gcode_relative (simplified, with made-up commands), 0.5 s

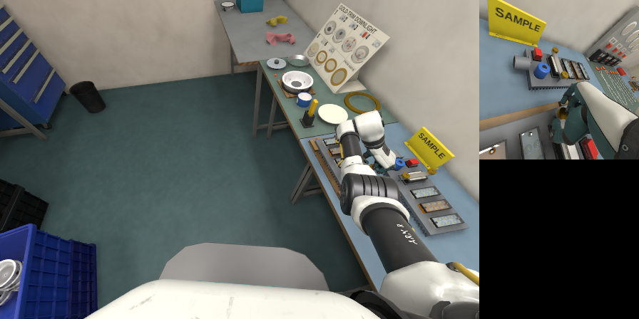R 512 -484 63, 1 -1 -100, -46 -89 0, 21, tips 17 23 107, 16 73 107, 6 44 72, -10 41 63, -21 40 56. Base. Camera 65 1 709, 57 4 -82, 7 -100 0

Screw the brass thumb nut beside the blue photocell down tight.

G91 G1 X0.4 Y-0.4 Z-0.5 A0.0 B0.0 C0.0 S20.5
M100 (thumb) 1.0 3.4 -0.4
M100 (index) 0.4 -4.9 0.3
M100 (ring) 0.1 -0.5 3.6
M100 (little) 0.1 -1.0 3.9
